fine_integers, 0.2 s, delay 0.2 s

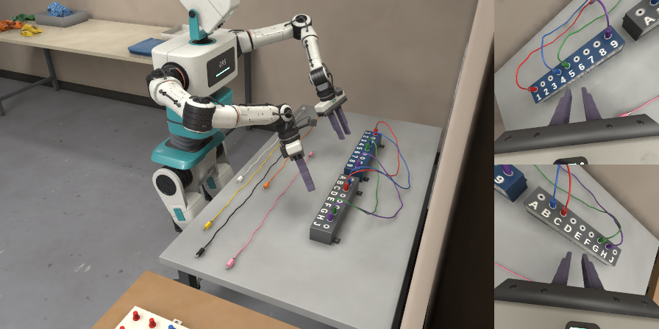R 566 -184 96, 46 -8 -89, 38 -89 27, 26. L 567 220 97, 44 8 -90, -38 -89 -26, 26. Base. Camera 934 -1354 923, -39 76 -52, 90 44 -2
56564,-18381,9585,28077,6553,6520,2557,56655,21970,9729,-28235,6497,-6290,2557,0,0,0

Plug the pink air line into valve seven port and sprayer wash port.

54260,-25152,8877,26859,9408,3419,2857,54338,20540,8964,-27003,9438,-3263,2857,3,-2,0
